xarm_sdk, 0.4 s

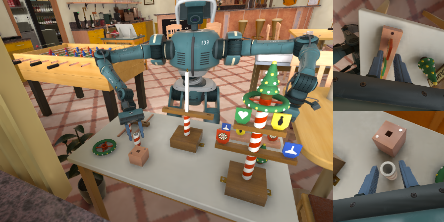R 539 -218 57, 60 38 -71, 53 -85 0, 43. L 442 376 89, -4 -20 -98, 98 -21 0, 23. Base. Camera 1142 64 550, -85 -19 -49, -19 98 -5
right.set_servo_cartesian([538.7, -218.0, 57.5, -179.9, -44.9, 32.1])
right.set_gripper_position(335)
left.set_servo_cartesian([441.8, 375.7, 88.9, 179.8, 11.9, 78.1])
left.set_gripper_position(180)
base.move(0.0, 0.0, 0.0)

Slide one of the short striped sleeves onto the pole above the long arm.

right.set_servo_cartesian([538.8, -218.0, 57.4, -179.9, -44.9, 32.1])
right.set_gripper_position(173)
base.move(0.0, 0.1, 0.0)
